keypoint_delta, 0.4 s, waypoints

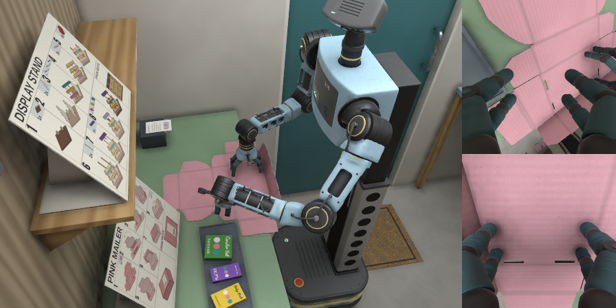R 35 1232 1150, -1 100 0, -99 -1 -14, 100, tips 19 -58 131, 19 58 131, -19 58 132, -19 -58 131. L -47 1149 917, 1 87 49, 20 -48 85, 61, tips 18 39 131, 19 -39 131, -19 -39 131, -19 39 131. Base. Camera 2068, -2 70 71, 100 2 0

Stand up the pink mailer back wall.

R520506503466516496461478495t500500500i500501500m500501500r500500500 L453538488446469524502495527t500499500i500499500m500499500r500500500 B500500500
